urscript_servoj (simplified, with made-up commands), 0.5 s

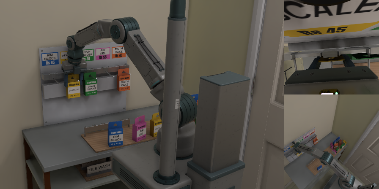R joints -12 43 -3 71 -2 52 16, 729 109 229, 25 -2 -97, -9 -100 0, 63. Torso joints 533. Base. Camera -882 835 818, 76 -54 -34, -57 -82 3
servoj([-0.2109, 0.7578, -0.0483, 1.2324, -0.0400, 0.9067, 0.2866])
rq_move(109)
set_torso([0.533])
set_base([0.000, 0.000, 0.0000])

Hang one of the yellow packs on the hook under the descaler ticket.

servoj([-0.2111, 0.7526, -0.0487, 1.2401, -0.0403, 0.9029, 0.2866])
rq_move(82)
